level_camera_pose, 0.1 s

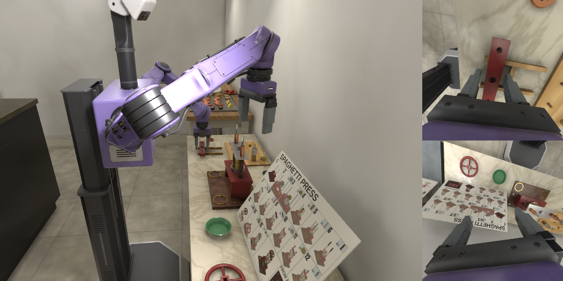R 126 261 700, 0 100 0, -51 0 86, 94. L -42 641 1326, 0 100 0, 100 0 5, 50. Base. Camera 673, 1 41 91, 100 -1 0
R532565425500600500449500586094 L489660582500600500600500505050 B500500500

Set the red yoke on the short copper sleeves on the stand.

L489661582500600500600500505050
